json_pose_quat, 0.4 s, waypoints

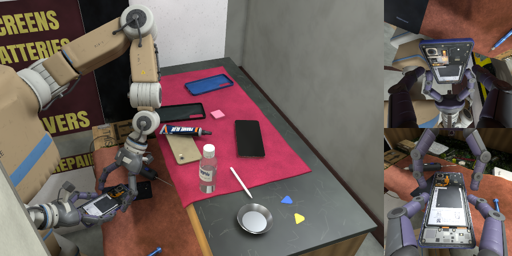R 259 159 109, 24 81 -53, 96 -29 0, 71, tips 0 -43 146, 0 44 147. L 270 194 114, -18 -59 -79, 96 -29 0, 90, tips 0 54 146, 0 -53 147. Camera 738 -224 846, -35 68 -64, 89 46 0
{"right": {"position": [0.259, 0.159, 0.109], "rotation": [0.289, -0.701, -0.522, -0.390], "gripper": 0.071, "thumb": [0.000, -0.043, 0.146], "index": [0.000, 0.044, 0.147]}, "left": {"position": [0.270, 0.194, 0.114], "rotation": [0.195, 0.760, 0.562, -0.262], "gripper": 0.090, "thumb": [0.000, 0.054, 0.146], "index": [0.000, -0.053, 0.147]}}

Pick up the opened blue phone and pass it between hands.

{"right": {"rotation": [0.288, -0.703, -0.519, -0.392], "gripper": 0.057, "thumb": [0.000, -0.036, 0.146], "index": [0.000, 0.032, 0.146]}, "left": {"position": [0.269, 0.190, 0.109], "rotation": [0.194, 0.763, 0.558, -0.262], "gripper": 0.091, "index": [0.000, -0.053, 0.146]}}
